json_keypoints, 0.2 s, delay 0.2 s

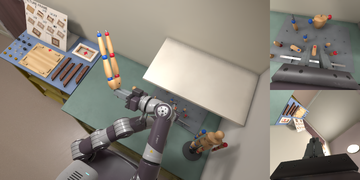R 331 79 548, 4 97 -23, -82 16 56, 7. L 576 -172 85, 67 -5 -74, -8 -100 -1, 32. Base. Camera 57 -154 1284, 39 21 -90, 49 -87 0
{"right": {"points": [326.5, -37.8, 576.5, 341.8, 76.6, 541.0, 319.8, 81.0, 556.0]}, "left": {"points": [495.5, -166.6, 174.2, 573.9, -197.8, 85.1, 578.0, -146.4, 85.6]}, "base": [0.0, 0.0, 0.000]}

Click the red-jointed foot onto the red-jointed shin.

{"right": {"points": [326.3, -36.9, 576.7, 339.0, 78.2, 543.5, 322.4, 81.5, 554.7]}, "left": {"points": [500.3, -167.0, 168.2, 578.8, -198.2, 79.1, 582.8, -146.8, 79.5]}, "base": [0.0, 0.1, 0.000]}
